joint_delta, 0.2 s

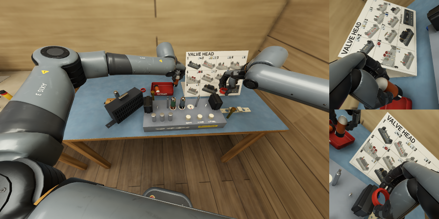R joints 75 79 -72 115 69 -56 47, 626 -205 1000, 1 -1 -100, 97 25 0, 33, tips 17 20 123, 26 71 124, 6 70 125, -14 43 56. L joints 90 49 -90 89 68 -43 30, 718 51 973, 19 14 -97, -77 63 -6, 21, tips 17 -28 123, 25 -67 124, 6 -65 124, -13 -42 57. Torso joints 604. Camera 127 15 1356, 65 12 -75, 19 -98 0

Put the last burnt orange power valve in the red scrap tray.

R500500500500501500499485t501516497i500492498m500492497r500500500 L484493498427568554311485t501486496i499507498m500507497r500500500
